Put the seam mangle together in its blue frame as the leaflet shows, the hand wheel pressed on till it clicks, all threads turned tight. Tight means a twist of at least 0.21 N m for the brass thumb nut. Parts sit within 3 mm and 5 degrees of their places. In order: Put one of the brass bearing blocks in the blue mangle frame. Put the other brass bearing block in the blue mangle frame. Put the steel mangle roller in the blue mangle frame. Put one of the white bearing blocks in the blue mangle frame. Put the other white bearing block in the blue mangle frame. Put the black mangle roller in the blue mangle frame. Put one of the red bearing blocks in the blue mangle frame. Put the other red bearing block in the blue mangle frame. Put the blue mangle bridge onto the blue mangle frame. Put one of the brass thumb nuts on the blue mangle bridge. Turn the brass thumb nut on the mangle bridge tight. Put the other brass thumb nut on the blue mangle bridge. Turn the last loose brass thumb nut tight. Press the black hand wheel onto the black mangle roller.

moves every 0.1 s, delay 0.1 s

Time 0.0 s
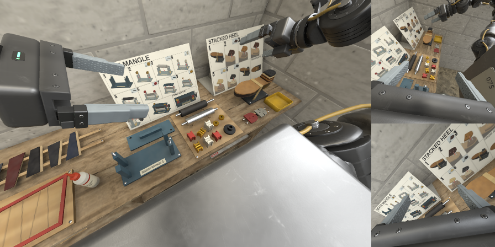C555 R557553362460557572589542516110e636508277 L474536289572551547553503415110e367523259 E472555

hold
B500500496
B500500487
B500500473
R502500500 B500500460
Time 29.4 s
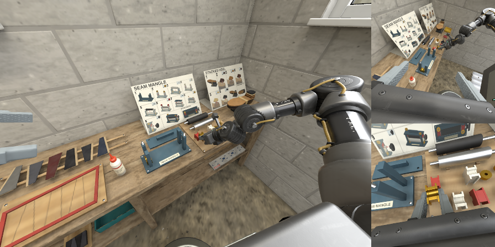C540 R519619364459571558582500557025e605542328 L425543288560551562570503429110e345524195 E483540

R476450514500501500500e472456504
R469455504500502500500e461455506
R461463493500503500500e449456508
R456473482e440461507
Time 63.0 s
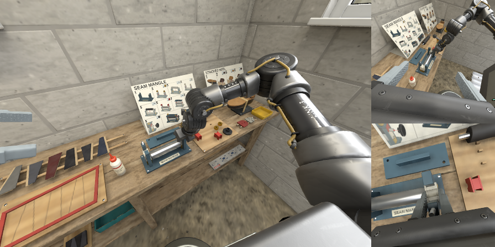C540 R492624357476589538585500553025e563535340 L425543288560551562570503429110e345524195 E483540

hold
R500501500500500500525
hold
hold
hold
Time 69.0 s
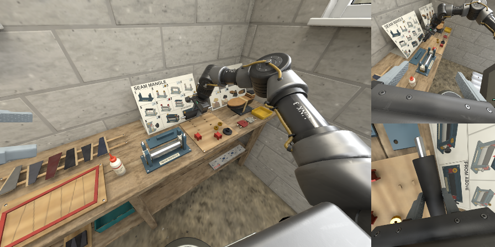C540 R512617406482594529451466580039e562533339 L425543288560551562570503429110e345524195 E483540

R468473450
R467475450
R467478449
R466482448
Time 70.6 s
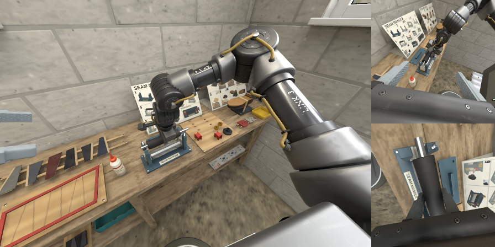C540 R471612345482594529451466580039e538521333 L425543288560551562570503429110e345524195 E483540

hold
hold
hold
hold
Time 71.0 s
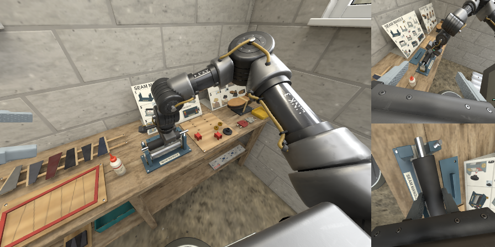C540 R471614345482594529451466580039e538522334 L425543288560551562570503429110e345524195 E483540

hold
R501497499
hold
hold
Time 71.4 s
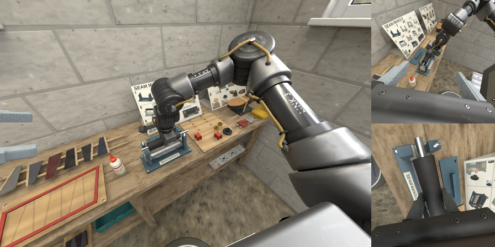C540 R472614345482594529451466580039e538522333 L425543288560551562570503429110e345524195 E483540

hold
R500501500
R499504500
R499506500
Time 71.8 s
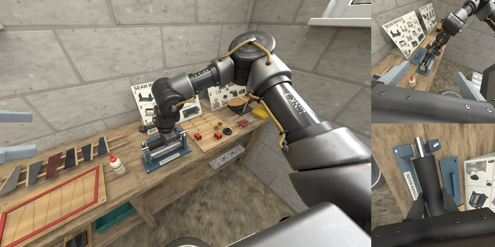C540 R472614345482594529451466580039e538522334 L425543288560551562570503429110e345524195 E483540

R500506500
R501509500
R501512499
R500511499
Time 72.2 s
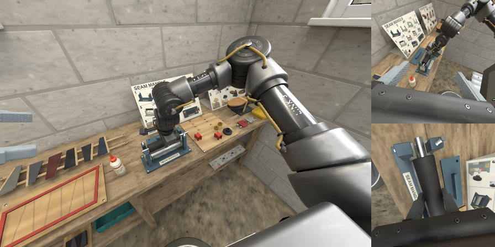C540 R471618346482594529451466580039e538525334 L425543288560551562570503429110e345524195 E483540

R500508499
hold
hold
R500500500
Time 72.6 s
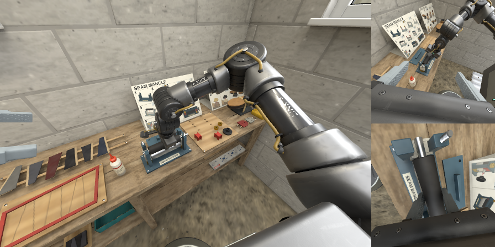C540 R471621346482594529451466580039e537527335 L425543288560551562570503429110e345524195 E483540

hold
hold
R500498500
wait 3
R500500500500500500510
hold
hold
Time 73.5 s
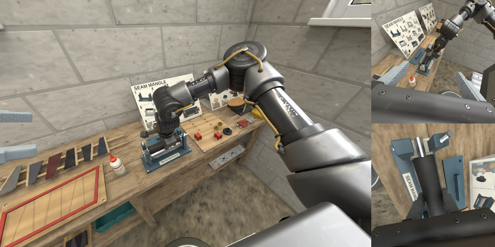C540 R471621346482594529450466580039e537527335 L425543288560551562570503429110e345524195 E483540

hold
hold
hold
R502495498
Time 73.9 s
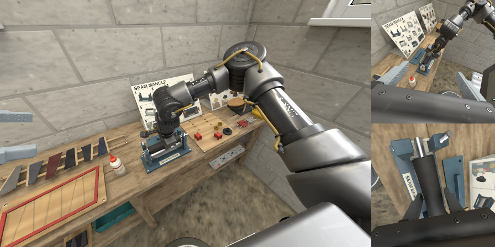C540 R471621346482594529450466580049e537527335 L425543288560551562570503429110e345524195 E483540

R504485495
R510473493500503501500
R522466496499509503500
R535466503497516506500
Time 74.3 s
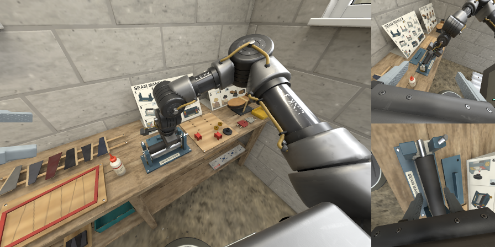C540 R475613344482594529455465582049e542521334 L425543288560551562570503429110e346524195 E483540

R547476513495524509500
R555486521494530511500
R558494524494532511500e565503500
R558496525494532511500e565506496
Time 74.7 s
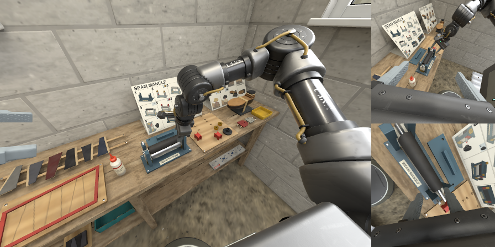C540 R494606350480593530492468594049e565520334 L425543288560551562570503429110e345524195 E483540

R557499524493532511500e563510493
R557502524493533511500e562515491
R557507524494533511500e558518489
R557511524494532511500e555521487
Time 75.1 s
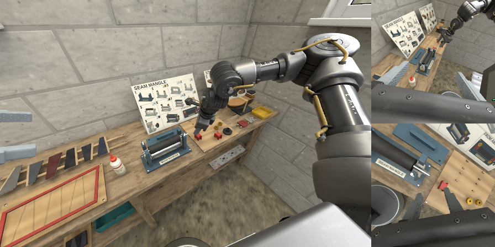C540 R516606360479593531537478590049e589524331 L425543288560551562570503429110e345524195 E483540

R556515524494531511500e552523485
R556517524494531511500e548524483
R555519523494531510500e543524482
R548520520495527509500e535523484
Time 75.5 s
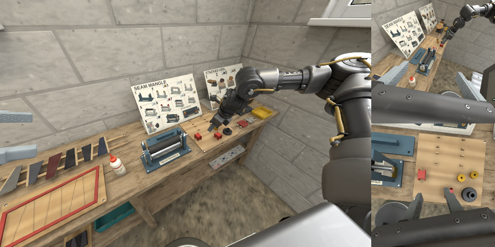C540 R538612369478592532573493568049e608534325 L425543288560551562570503429110e345524195 E483540

R532523513497518506500e522520490
R517521507499510503500e510513496
R505513503e504507499
R501504501
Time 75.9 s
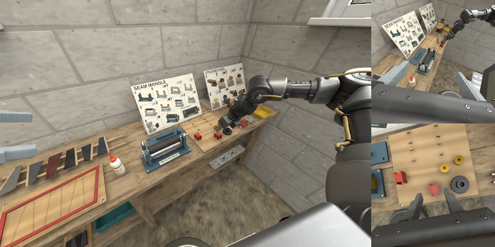C540 R547620372479592533584500555049e613539322 L425543288560551562570503429110e345524195 E483540

hold
hold
R499507500500500500491
R499514500
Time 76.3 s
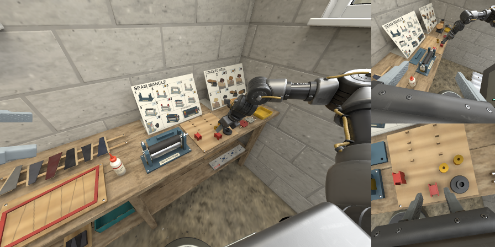C540 R547621373479592533584500554049e614540322 L425543288560551562570503429110e345524195 E483540

R499523500
R500527500
R500527499
R500521500
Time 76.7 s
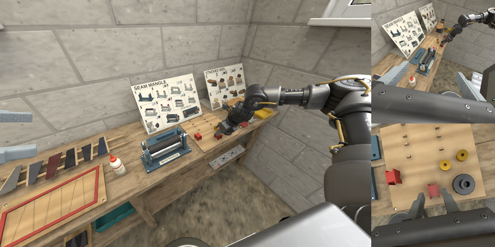C540 R547629372479592533584500554040e613544323 L425543288560551562570503429110e345524195 E483540

R500511500
hold
hold
hold
hold
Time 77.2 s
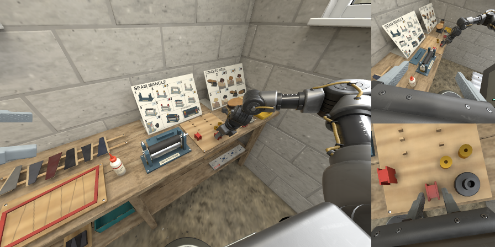C540 R547633372479592533584500554040e613547324 L425543288560551562570503429110e345524195 E483540

R500500500500499500460
hold
hold
hold
hold
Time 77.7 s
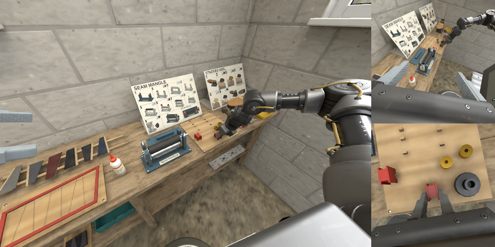C540 R547633372479592533583500555024e613547324 L425543288560551562570503429110e345524195 E483540

hold
R500496500
R500487500
R495479507
R487475520
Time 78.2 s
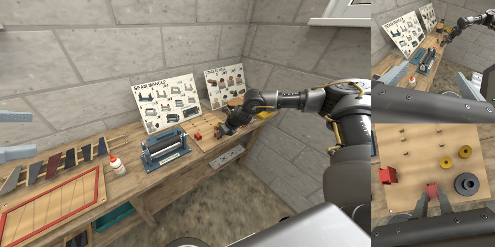C540 R547630372479592533584500555024e613545324 L425543288560551562570503429110e345524195 E483540

R476473527e472482515
R467469525e465478517
R461466511500501500500e466476514
R458465492e470476510
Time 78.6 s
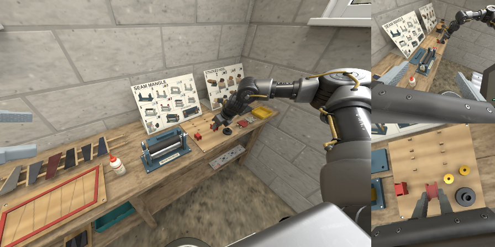C540 R539621380478592533583500555024e604540328 L425543288560551562570503429110e345524195 E483540

R458465478
R458466473
R457467473
R457468473
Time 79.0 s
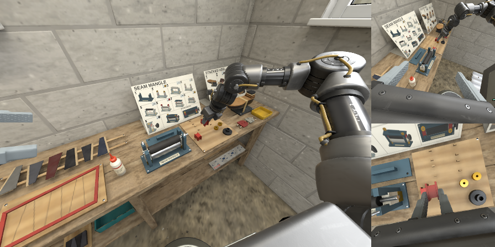C540 R521606374479592533584500554024e590528332 L425543288560551562570503429110e345524196 E483540

R455469473
R455472471500501500500e459472500
R454476470e456474499
R453479470e454476497
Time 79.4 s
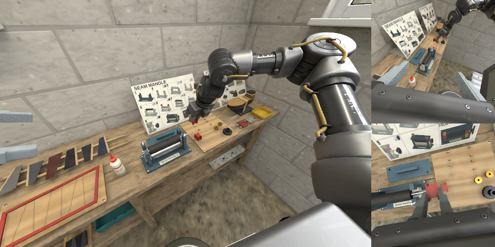C540 R504595363479592534584500554024e575518332 L425543288560551562570503429110e345524195 E483540

R451484469
R450489469e449478492
R449493468e446477488
R450498468e445483488
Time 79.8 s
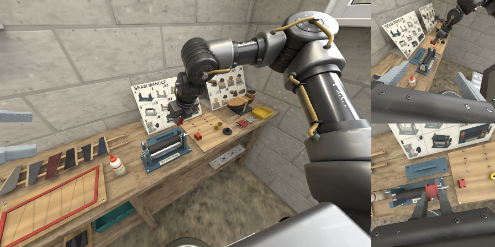C540 R487589353479592533585500553024e561512331 L425543288560551562570503429110e345524195 E483540

R450502468500501500500e445492489
R449505468e444498489
R450508469e445502487
R451510469e447505485
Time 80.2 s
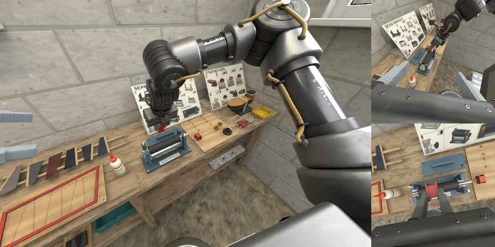C540 R468590341480592534585499553024e539507326 L425543288560551562570503429110e345524195 E483540

R462515475e457509488
R478520486
R493518496
R500511500
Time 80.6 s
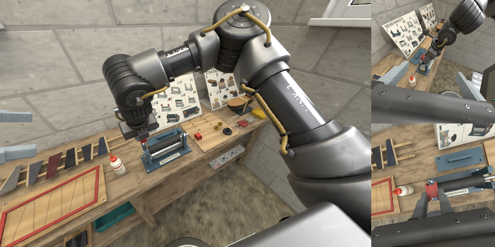C540 R453596331480592534585499553024e522512323 L425543288560551562570503429110e346524196 E483540

hold
hold
hold
R500500500
